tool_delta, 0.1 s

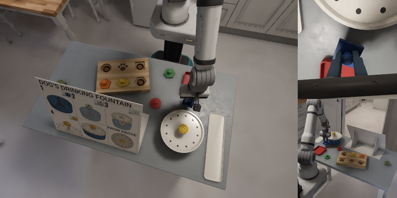R 158 694 263, 0 100 0, -100 0 2, 21. Base. Camera 761, -4 93 36, 100 5 0

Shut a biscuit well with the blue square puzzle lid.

R474530481500500491494 B500500500
